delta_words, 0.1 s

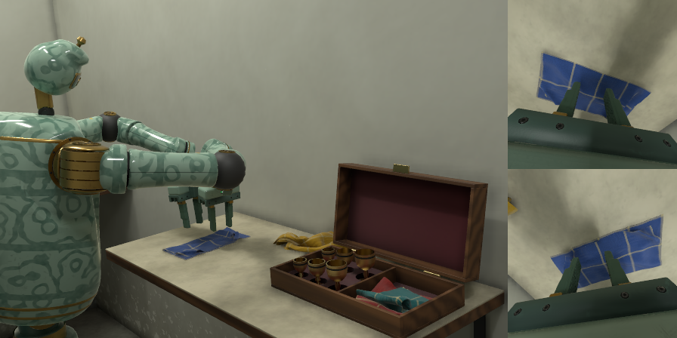R -137 522 1706, -4 100 9, -84 1 -54, 41. L -223 523 1759, 7 99 -7, 66 0 75, 41. Base. Camera 586, -2 21 98, 100 8 0

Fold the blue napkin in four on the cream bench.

R left 11 down 8 near 3 tipaway 2 ccw 6 tipleft 2 L right 9 down 7 away 4 tipnear 2 cw 6 tipright 2 B500500500
